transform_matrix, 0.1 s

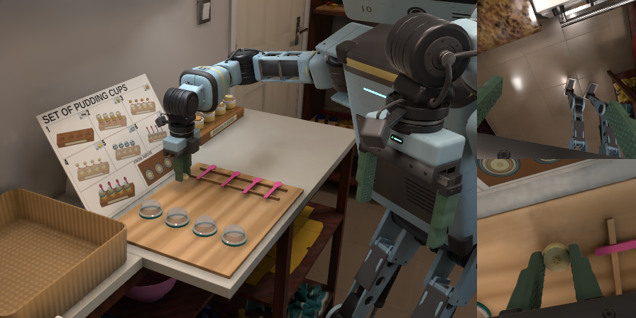R 449 -420 913, -1 -1 -100, -86 -51 1, 27. L 507 362 1224, 0 0 -100, 0 -100 0, 110. Base. Camera 970 736 1560, -47 -77 -43, -86 51 2
right matrix: 0.513 -0.858 -0.005 0.449 -0.858 -0.513 -0.011 -0.420 0.006 0.010 -1.000 0.913; gripper: 0.027
left matrix: 1.000 0.001 -0.002 0.507 0.001 -1.000 0.003 0.362 -0.002 -0.003 -1.000 1.224; gripper: 0.110
base: 0.000 0.000 0.000

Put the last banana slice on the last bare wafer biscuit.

right matrix: 0.513 -0.858 -0.007 0.418 -0.858 -0.513 -0.010 -0.446 0.005 0.011 -1.000 0.929; gripper: 0.026
left matrix: 1.000 0.001 -0.002 0.507 0.001 -1.000 0.003 0.362 -0.002 -0.003 -1.000 1.225
